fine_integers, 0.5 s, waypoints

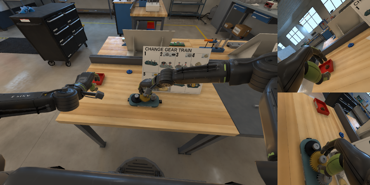R 499 -5 75, -1 0 -100, 67 75 0, 34, tips 15 22 124, 24 71 125, 6 71 125, -10 41 65, -22 39 59. L 474 264 173, 50 4 -86, -86 -7 -50, 34, tips 15 -22 124, 23 -72 126, 6 -72 126, -10 -41 66, -21 -39 59. Base. Head 4 50. Camera 100 7 571, 64 4 -77, 7 -100 0
49930,-521,7540,-11177,-29293,14,3351,1487,2249,12441,2365,7109,12500,631,7092,12540,-1003,4090,6528,-2151,3877,5916,47434,26421,17258,-19955,18376,-4979,3441,1498,-2223,12444,2336,-7172,12577,615,-7155,12560,-977,-4063,6630,-2146,-3908,5939,0,0,0,708,8733

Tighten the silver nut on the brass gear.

50269,-582,7649,-3398,-31211,-40,3360,1502,2257,12442,2365,7091,12496,632,7086,12543,-1005,4009,6564,-2123,3880,5917,47458,26415,17253,-19957,18374,-4980,3429,1499,-2166,12443,2332,-7168,12579,610,-7226,12555,-977,-4063,6640,-2088,-3943,5853,-9,-8,0,710,8733
